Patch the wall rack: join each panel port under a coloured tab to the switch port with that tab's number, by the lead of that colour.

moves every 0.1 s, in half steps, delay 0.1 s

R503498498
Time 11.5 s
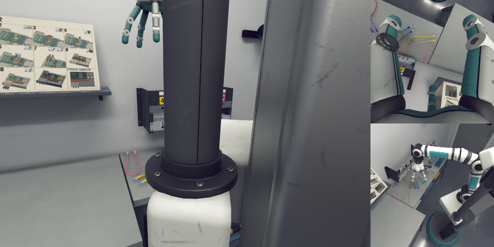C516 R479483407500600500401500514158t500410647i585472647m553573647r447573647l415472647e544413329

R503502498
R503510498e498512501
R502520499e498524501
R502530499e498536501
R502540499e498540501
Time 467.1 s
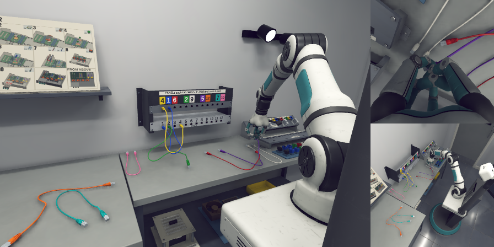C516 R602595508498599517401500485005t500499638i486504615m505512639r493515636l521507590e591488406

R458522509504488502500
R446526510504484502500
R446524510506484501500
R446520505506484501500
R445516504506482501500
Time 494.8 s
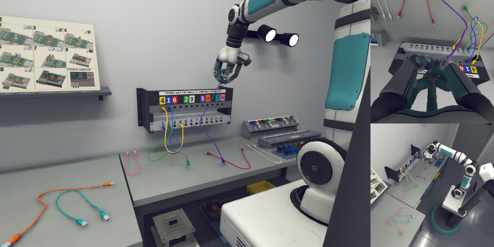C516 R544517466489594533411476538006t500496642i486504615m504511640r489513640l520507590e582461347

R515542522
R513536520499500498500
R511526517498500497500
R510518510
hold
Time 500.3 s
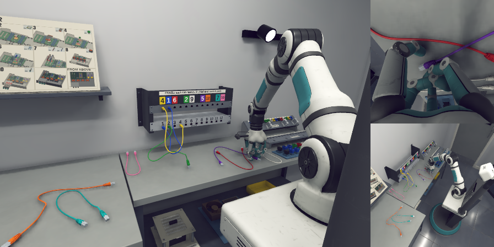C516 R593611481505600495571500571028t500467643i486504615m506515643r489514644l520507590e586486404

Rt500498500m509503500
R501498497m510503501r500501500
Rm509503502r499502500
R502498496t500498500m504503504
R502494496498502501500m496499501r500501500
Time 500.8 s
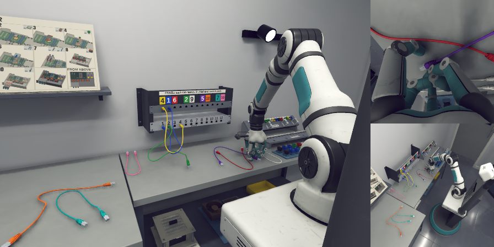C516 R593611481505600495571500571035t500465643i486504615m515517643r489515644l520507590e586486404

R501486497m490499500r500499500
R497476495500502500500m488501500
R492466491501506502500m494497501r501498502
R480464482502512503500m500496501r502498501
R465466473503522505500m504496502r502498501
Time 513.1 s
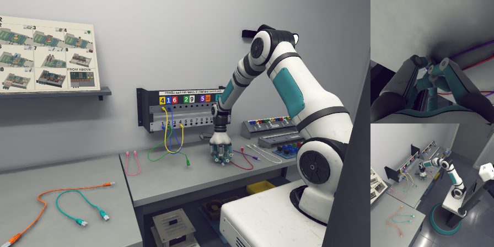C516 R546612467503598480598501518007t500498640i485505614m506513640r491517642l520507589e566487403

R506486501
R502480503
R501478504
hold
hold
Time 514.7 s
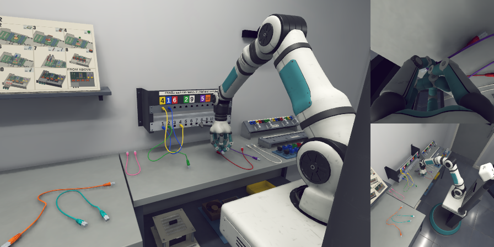C516 R546597472503600494597499526007t500499641i485505614m505513640r491517642l520507589e568479395

R508418519520474501500
R510410522520468501500
R516402523520464501500
R518394524519460499500
R525390522517456496500
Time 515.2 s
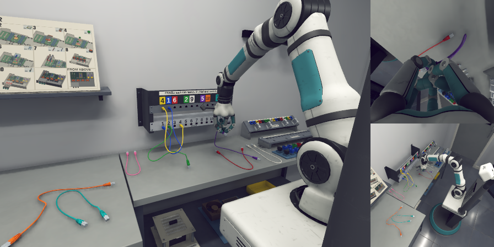C516 R547576478501599511588494548007t500498641i485505614m505513640r491516642l520507589e572471382

R532392519515454494500
R540392516512450492500
R547394512509446489500
R552396508509444484500
R555398506508444483500
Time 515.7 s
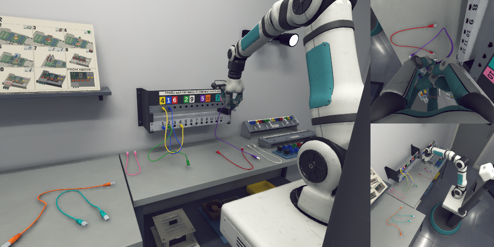C516 R557545484499597525553480582007t500498641i485505614m505513640r491516642l520507589e577465371

R558398504507442481500
R559402501507442478500
R552406494509442477500
R545410489510444479500
R535414481510446479500
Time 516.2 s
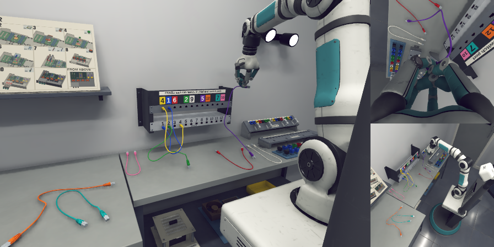C516 R572519485501595532499468595007t500499641i485505614m505513640r491516642l520507589e581463364

R524420474510448479500
R510428469511450481500
R497436463512454485500
R482446459509460489500
R468454456508464490500
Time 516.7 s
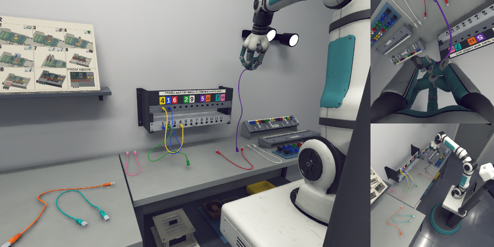C516 R575499477500591542453463580007t500498641i485505614m505513640r491516642l520507589e582461353

R451462453507466493500
R438470448505470497500
R423480443502474499500
R412486441501476502500
R405494441498480504500
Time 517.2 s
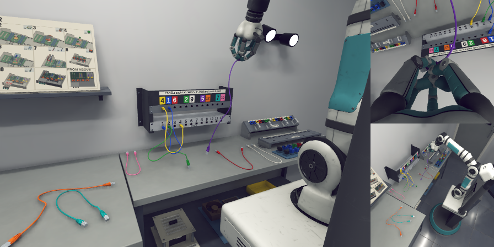C516 R561491465493589545432462563007t500498641i485505614m505513640r491516642l520507589e584460340

R403500442496482505500
R405506446494484506500
R411508451494488506500
R420510457493490507500
R430510461493490507500
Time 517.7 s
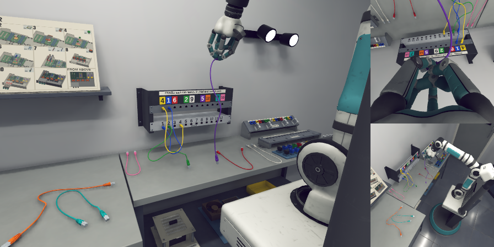C516 R533492449482590541424461552006t500499641i485505614m505513640r491516642l520507589e587461335

R439508467494492506500
R447504471496494505500
R457504476495494503500
R467504479497494502500
R475502485
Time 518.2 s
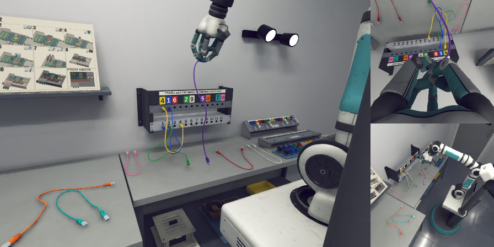C516 R517494441477591535422461549007t500498641i485505614m505513640r491516642l520507589e587461336

R483500490499498503500
R492498496499498503500
hold
hold
R504500499
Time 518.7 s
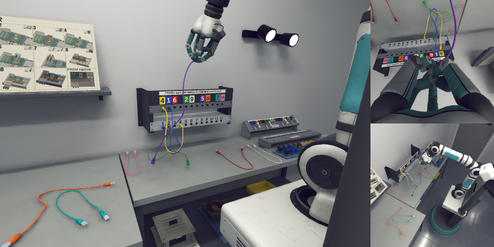C516 R513495439475590535422460548007t500498641i485505614m505513640r491516642l520507589e587461337

hold
hold
hold
hold
hold
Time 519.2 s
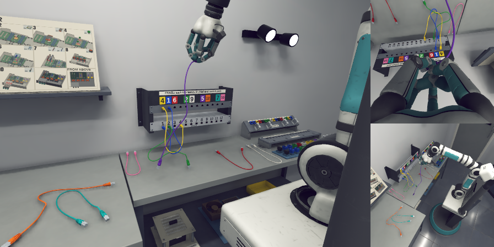C516 R514495439475590535422460548006t500499641i485505614m505513640r491516642l520507589e587461337

hold
hold
hold
hold
hold
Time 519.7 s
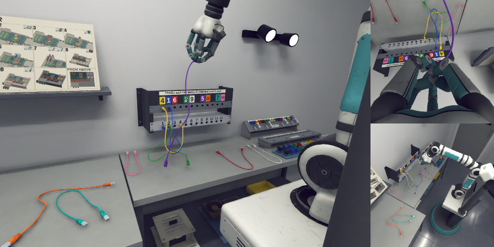C516 R514495439475590535422460548007t500498641i485505614m505513640r491516642l520507589e587461337

hold
hold
hold
hold
hold
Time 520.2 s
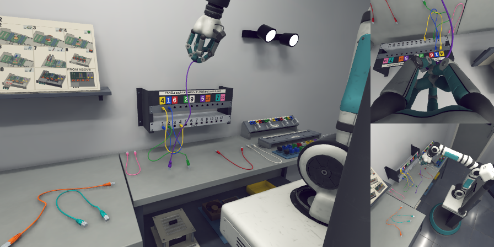C516 R514495439475590535422460548007t500499641i485505614m505513640r491516642l520507589e587461337

hold
hold
hold
hold
hold
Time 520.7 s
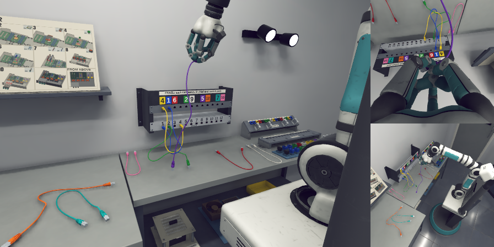C516 R514495439475590535422460548007t500498641i485505614m505513640r491516642l520507589e587461337

hold
hold
hold
hold
hold
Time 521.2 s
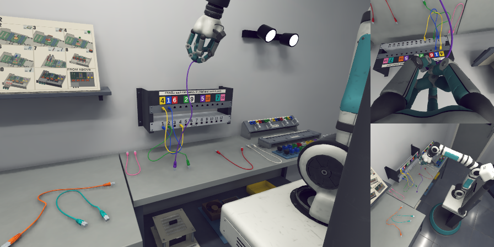C516 R514495439475590535422460548007t500498641i485505614m505513640r491516642l520507589e587461337

hold
hold
hold
hold
hold
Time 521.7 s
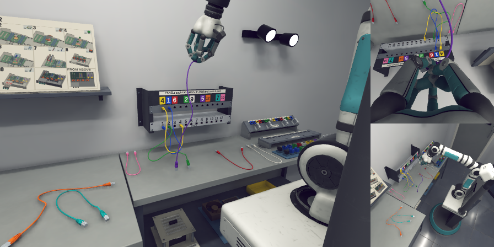C516 R514495439475590535422460548007t500499641i485505614m505513640r491516642l520507589e587461337

hold
hold
hold
hold
hold
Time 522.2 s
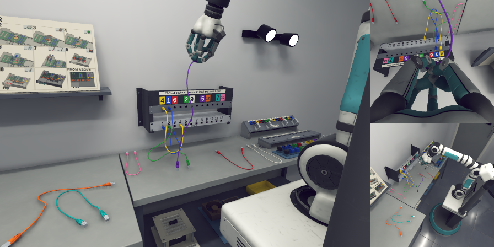C516 R514495439475590535422460548007t500498641i485505614m505513640r491516642l520507589e587461337

hold
hold
hold
hold
hold
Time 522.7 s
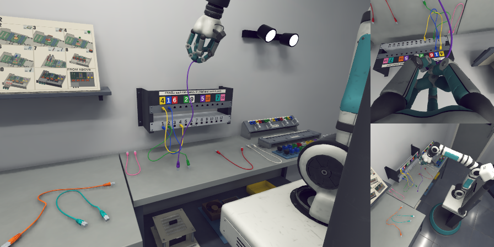C516 R514495439475590535422460548007t500498641i485505614m505513640r491516642l520507589e587461337

hold
hold
hold
R503500498
R509514492497500499500
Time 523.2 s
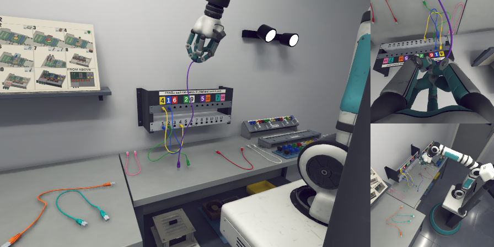C516 R514495439475590535422460548006t500499641i485505614m505513640r491516642l520507589e587461337

R513528484496500498500
R519538482
R522544485498500497500
R524550496497500495500
R527558511496500493500
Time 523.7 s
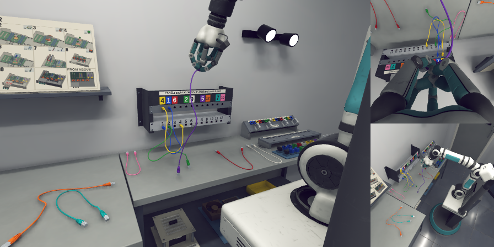C516 R517504435477592532421463549007t500498641i485505614m505513640r491516642l520507589e590461333

R533564531497496492500
R537570545498490489500
R540572552499486488500
R540574555500484486500
R534576557502474484500
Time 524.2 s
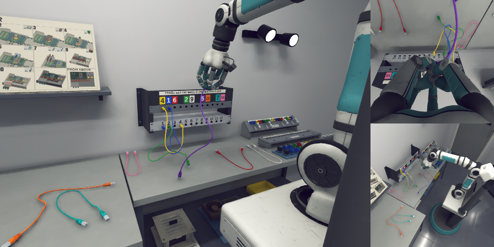C516 R526522445483594529414471543007t500498641i485505614m505513640r491516642l520507589e586461337

R522578558502462482500
R508574558504452481500
R498572557507444481500
R494572555505440482500
R490570553505440482500
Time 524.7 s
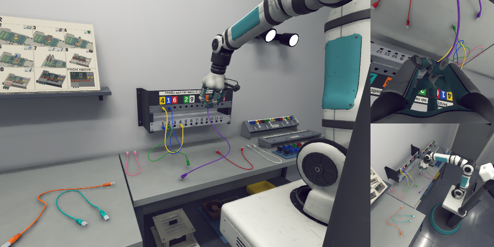C516 R529541459488596526402485509006t500499641i485505614m505513640r491516642l520507589e579461352

R480566550507438486500
R468562546508438490500
R459558542508438494500
R454556539508442497500
R461548536507454500500
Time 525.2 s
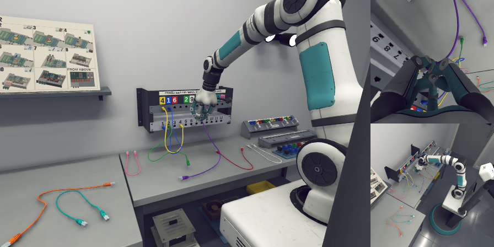C516 R520561474484596523414498449007t500498641i485505614m505513640r491516642l520507589e571466370

R469538533506466501500
R478530532503480501500
R484526530503492501500
R487522531
R487518528
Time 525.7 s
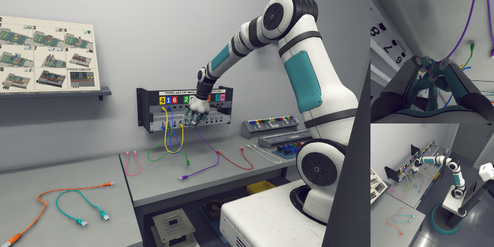C516 R513571483479595522427500431007t500498641i485505614m505513640r491516642l520507589e565472382

R491512523500500500500
R496508515
R498504511
R497502509
R499500506
